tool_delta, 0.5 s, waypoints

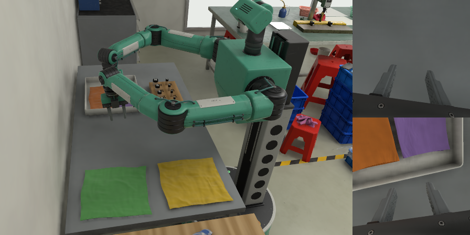R -259 816 1362, 11 99 4, 97 -12 21, 50. L -213 817 1162, 11 99 4, 97 -12 22, 50. Base. Camera 938, 4 57 82, 100 -6 0

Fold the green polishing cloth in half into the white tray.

R501500501500500500500 L501500500500500500500 B502539501
